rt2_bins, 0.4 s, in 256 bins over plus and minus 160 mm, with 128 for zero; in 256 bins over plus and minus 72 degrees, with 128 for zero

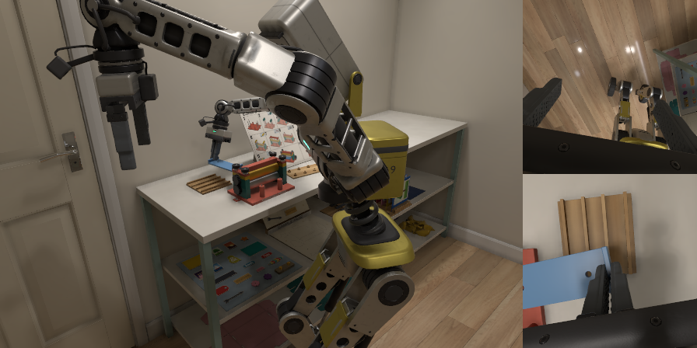R 380 -585 103, 27 23 -93, 66 -75 1, 5. L 458 316 442, 0 0 -100, 0 -100 0, 110. Base. Camera 308 903 622, -8 -92 -38, -99 10 -5

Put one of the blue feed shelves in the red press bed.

0 112 166 133 128 128 189 255 128 128 128 128 128 128 0 128 128 128
